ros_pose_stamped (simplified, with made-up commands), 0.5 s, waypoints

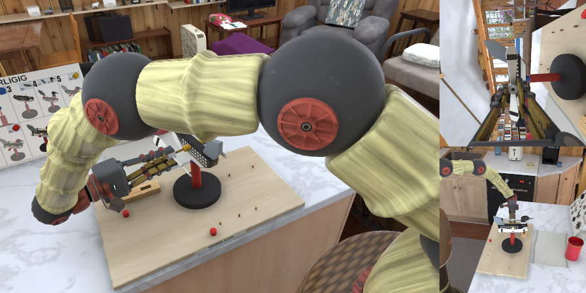R 622 114 199, 6 -100 -1, 1 1 -100, 21. Base. Camera 31 328 692, 67 -43 -60, -55 -84 -2
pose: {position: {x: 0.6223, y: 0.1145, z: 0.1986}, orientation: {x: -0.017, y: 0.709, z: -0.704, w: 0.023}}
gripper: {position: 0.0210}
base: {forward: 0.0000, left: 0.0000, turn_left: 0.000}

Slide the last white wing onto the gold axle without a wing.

pose: {position: {x: 0.6235, y: 0.1023, z: 0.1983}, orientation: {x: -0.017, y: 0.709, z: -0.704, w: 0.023}}
gripper: {position: 0.0003}
base: {forward: -0.0001, left: 0.0001, turn_left: 0.000}
